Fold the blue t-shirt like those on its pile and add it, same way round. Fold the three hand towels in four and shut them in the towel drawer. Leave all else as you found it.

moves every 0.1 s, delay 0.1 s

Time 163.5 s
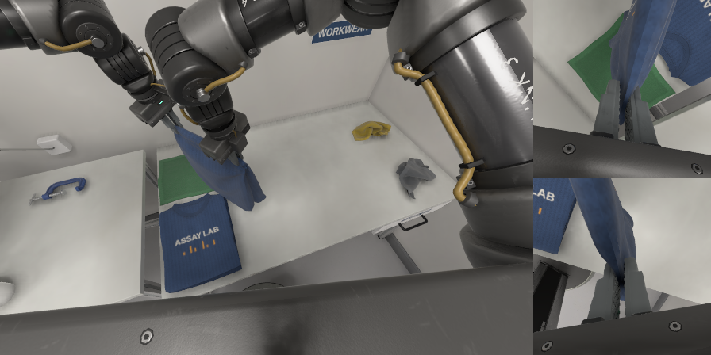C555 R483600333511598517553479583007e530506318 L435601363511598517447521417007e387521306 E495555

B483499562
B485499556
L502499501 B488499546
R502500500 B490499536
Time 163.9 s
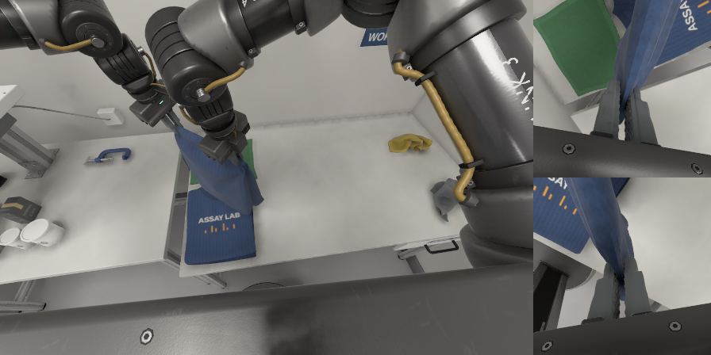C555 R483600333511598517553479583007e529506318 L435600363511598517447521417007e386521304 E495555

L502500501 B493499526
R503500501 L502500501 B496500516
L503500501
hold
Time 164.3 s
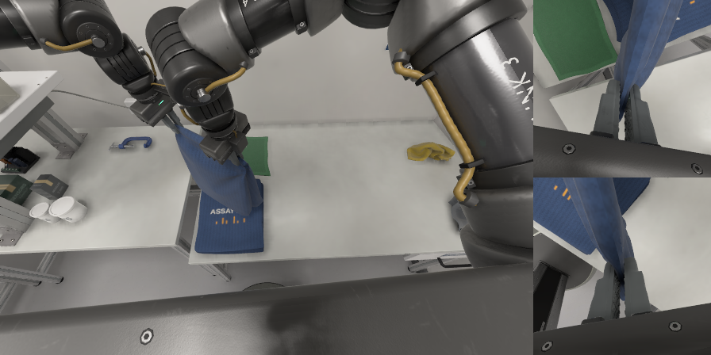C555 R483600333511598517553479582007e531506318 L436600363511598518447521418007e388521307 E495555

L502500502
hold
R500499499
hold
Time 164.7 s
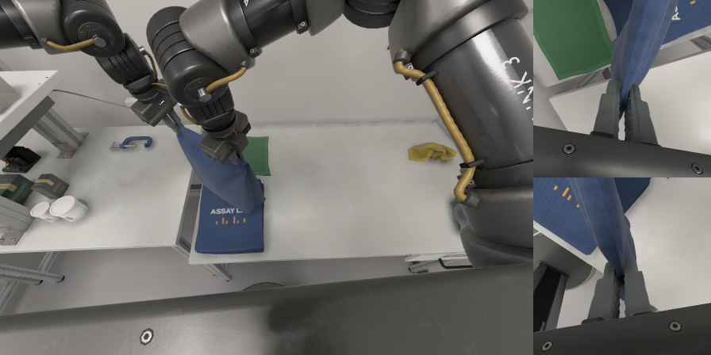C555 R483600333511598517553480583007e531506318 L436600363511598517447521417007e388521306 E495555

hold
hold
hold
hold
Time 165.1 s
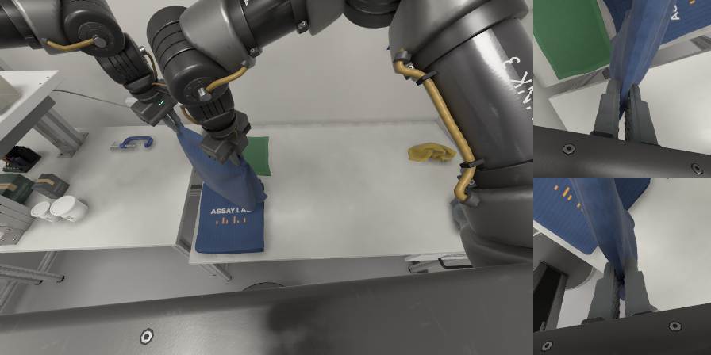C555 R483600333511598517553479583007e531505318 L436600363511598517447521417007e388521307 E495555

hold
hold
hold
hold
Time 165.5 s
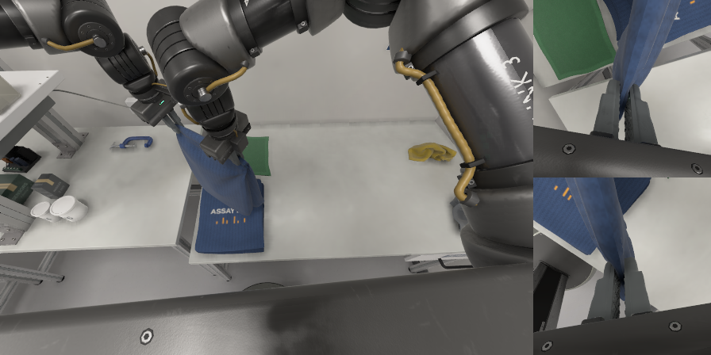C555 R483600333511598517553479583007e531505318 L436600363511598517447521417007e388521307 E495555

hold
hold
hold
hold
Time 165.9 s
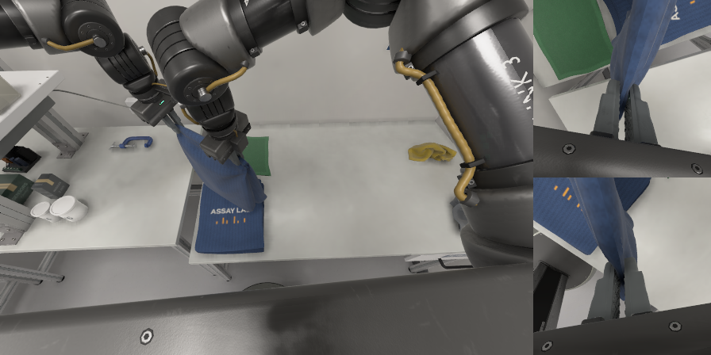C555 R483600333511598517553479583007e531505318 L436600363511598517447521417007e388521307 E495555

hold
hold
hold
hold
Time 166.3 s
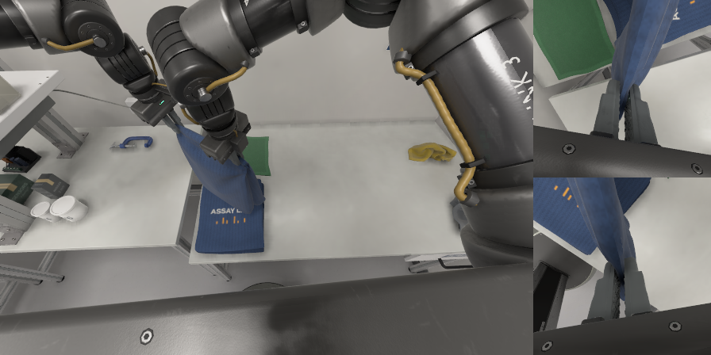C555 R483600333511598517553479583007e531505318 L436600363511598517447521417007e388521307 E495555

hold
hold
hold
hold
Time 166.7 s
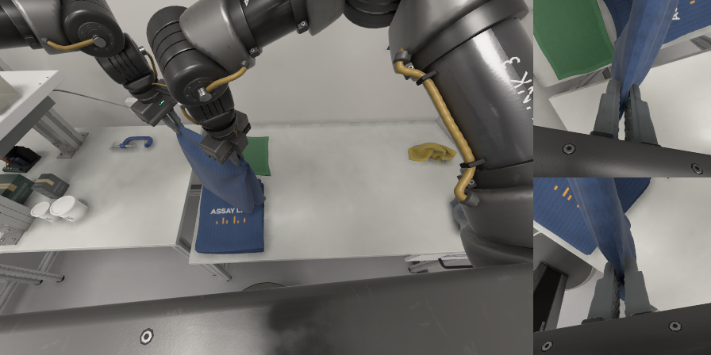C555 R483600333511598517553479583007e531505318 L436600363511598517447521417007e388521307 E495555

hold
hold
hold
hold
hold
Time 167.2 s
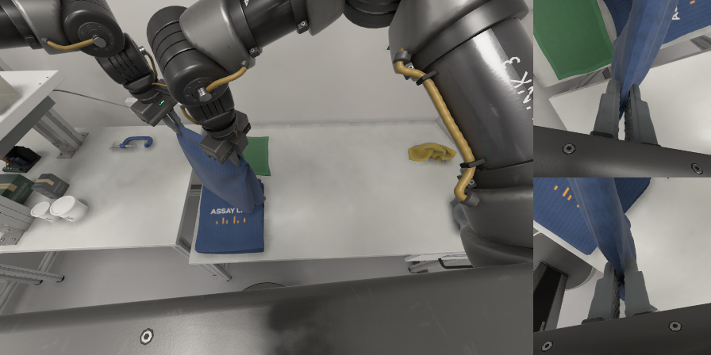C555 R483600333511598517553479583007e531505318 L436600363511598517447521417007e388521307 E495555

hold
R502500505501498500500 L499500502501498500500
R503500510502496499500 L497500505502496499500
R505500515502494499500 L496500507502494499500
R505500517502493498500 L496500509502493499500
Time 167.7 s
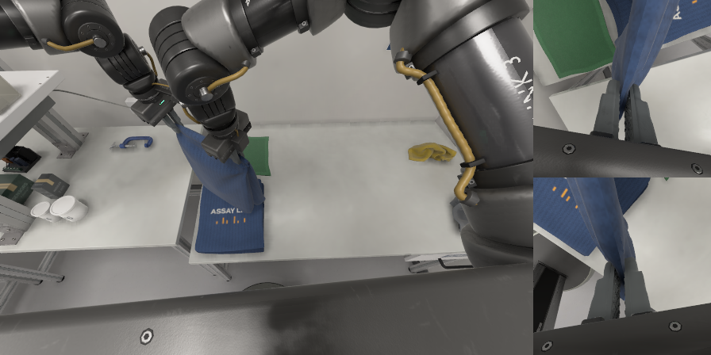C555 R483600335511598519551478583007e531506318 L436601364511598519449522417007e387521307 E495555

R505500520502493498500 L497500510502493499500
R505500522503493498500 L497500511503493499500
R505500526504492499500 L497500512504492499500
R505500530504491499500 L497500514504491499500
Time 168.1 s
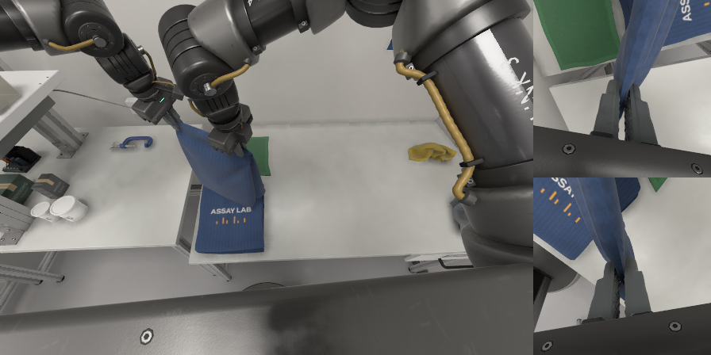C555 R485601342511597522543475587007e532506318 L434601368511597522457525413007e387522307 E495555

R505500535504490499500 L497500517505490498500
R505501539504489498500 L497500519505489498500
R506501542505489498500 L496500520505489499500
R505501543505489499500 L497500519504489499500
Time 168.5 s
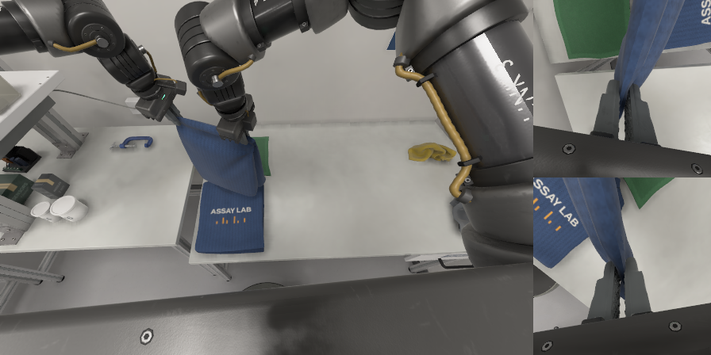C555 R487601356510595529530470590007e533507320 L433601374510595530470531410007e388524308 E495555

R504500541505489499500e506512509 L497500519505489499500
R504500538505489499500e506513509 L498500518505489499500
R503501535505490499500e505515509 L499501517505491499500
R503501533505492499500e505515509 L499501515504492499500
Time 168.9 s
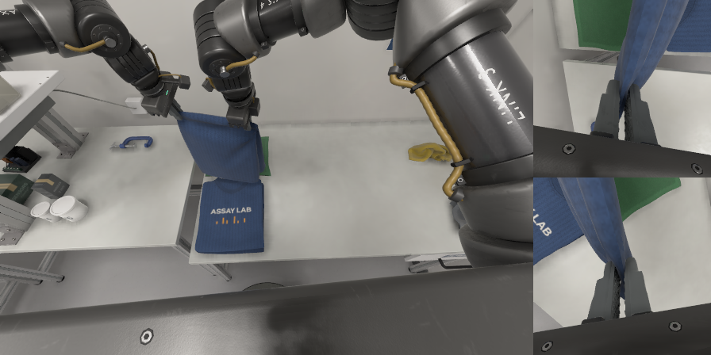C555 R488601371506593536517464592007e535512323 L432601382506593536483537408007e390526310 E495555

R502502532504493499500 L499502514504493500500
R502502532504494499500 L499501514503493500500
R501503531504493500500 L500503514503494500500
R501502529504493500500e502513505 L500502513503494500500
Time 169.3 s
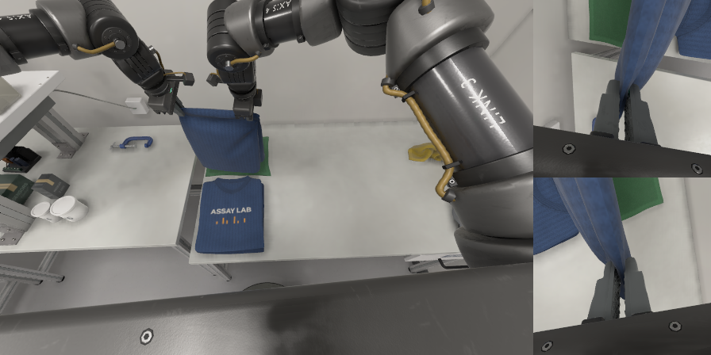C555 R488602382504592540509460591007e535516325 L432602386504591540491540409007e392527311 E495555

R501503526504493500500e503516507 L500503512504493500500
R501504523504494500500 L500503511504493500500
R501504519504494500500 L500504510504493500500
R501505514503494500500 L500505508503494500500
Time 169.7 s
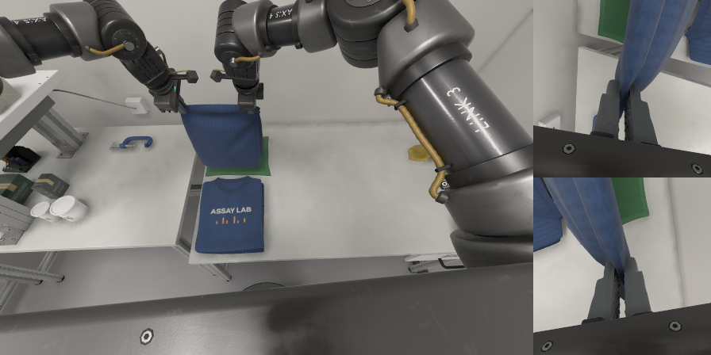C555 R488603392500590544502456590007e535521327 L432603391500590544499544410007e395529313 E495555

R500506510 L499506506
R500507506501498500500 L499507504501498500500
R500509504 L499509503
R500510502 L499510502
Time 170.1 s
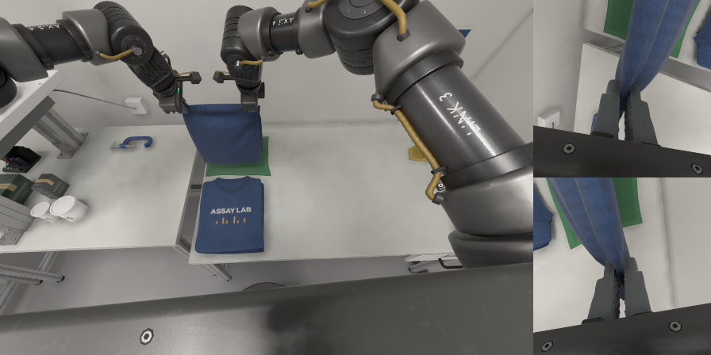C555 R488606397498589546497454589007e536525328 L432606394498589546504546412007e397532315 E495555

R500507501
L500502500
hold
hold
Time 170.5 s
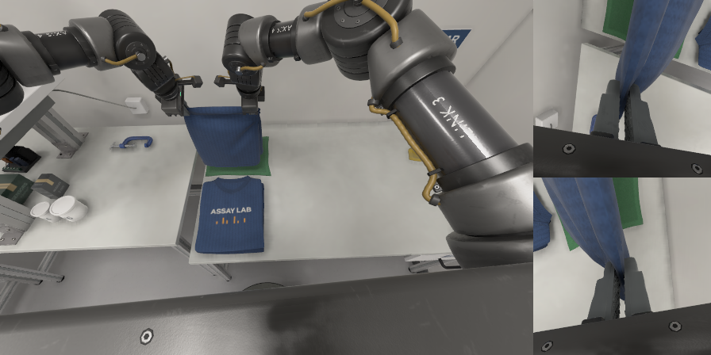C555 R488608397498589546497454589007e535526328 L432608395498589546504547412007e397533315 E495555

hold
hold
hold
hold
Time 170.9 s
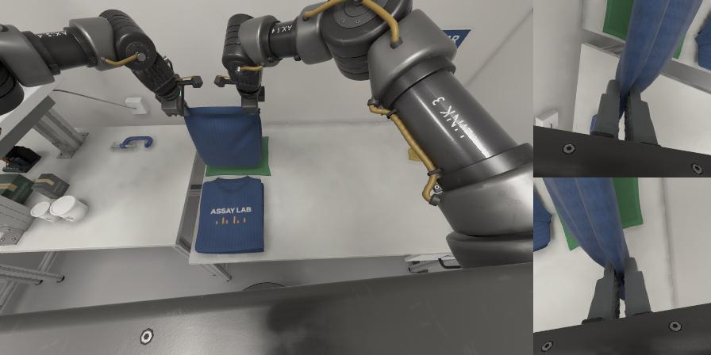C555 R488608397498589546497454589007e535526328 L432608395498588547504547412007e397533315 E495555

R501499500
hold
hold
hold
hold
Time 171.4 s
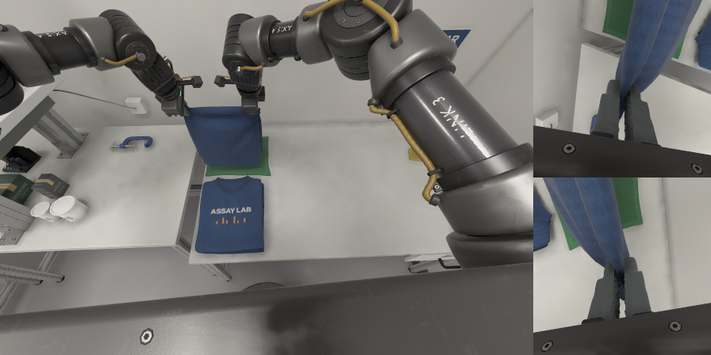C555 R488608397498589546497454589007e535526328 L432608395498588547504547412007e397533315 E495555

hold
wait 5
R501506492 L500506493
R501512485 L500512485e491502496
R501516480 L501516480
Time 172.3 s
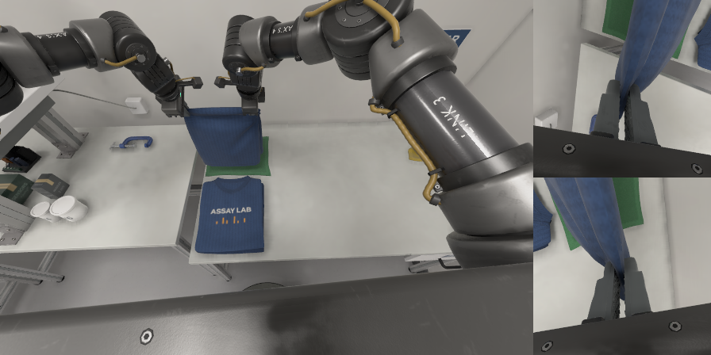C555 R489610395498589546497454589007e537526329 L432610392498589546503547412007e396533315 E495555

R501516479 L501515479
R501516478e509507505 L501516478
R502516479e510510506 L500516479
R502515479e509509505 L501515479
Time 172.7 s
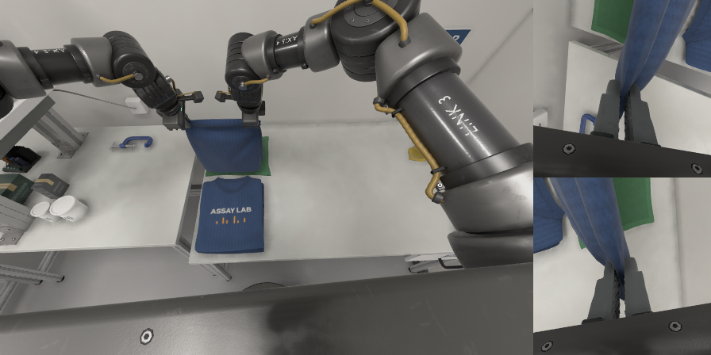C555 R489616388498588547497453588007e539527330 L432616386498588547504547412007e392535313 E495555

R502516479 L501515479
R502516477 L501517477
R501517476 L500517476
R501517475 L500518475
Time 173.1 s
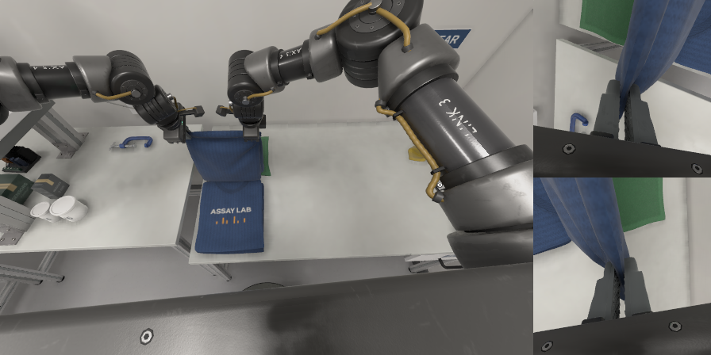C555 R489622380498588547497453588007e541530331 L433622378498588547503547412007e388538312 E495555

R501518475 L501518475
R502519475 L501519474
R502520474 L501519474
R502520473 L501520473e493510496
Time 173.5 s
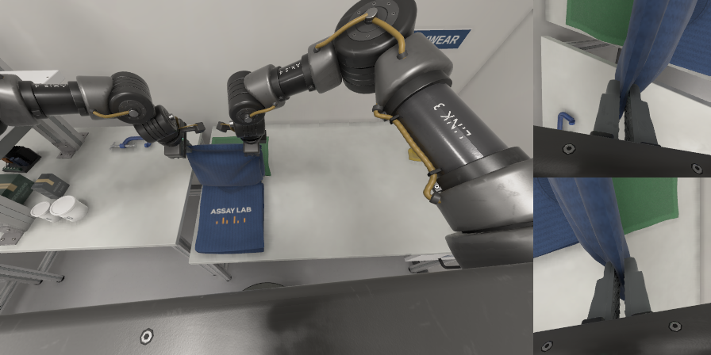C555 R490630369498588547497453588007e542534332 L433629367498588547504547412007e384543310 E495555

R502520472 L501520473e494510496
R502520472 L501520472e495511497
R502520473 L501520473e496512498
R501513482 L501514481
